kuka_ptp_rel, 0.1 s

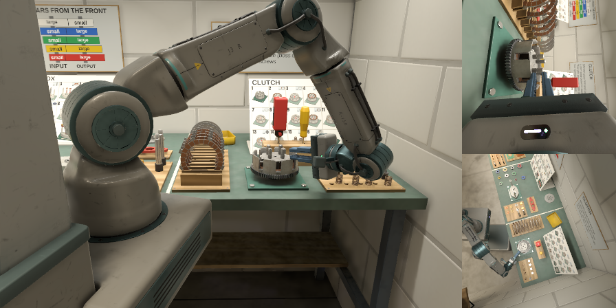R joints 41 61 -15 92 79 99 -66, 522 -246 880, 55 81 -17, 10 14 98, 10. Torso joints 499. Base. Camera -351 -319 1155, 91 27 -31, 29 -96 1

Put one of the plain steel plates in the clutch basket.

PTP_REL {A1 -1.16, A2 -1.57, A3 -1.28, A4 0.90, A5 -0.95, A6 -1.99, A7 0.74}
GRIP(17.6)
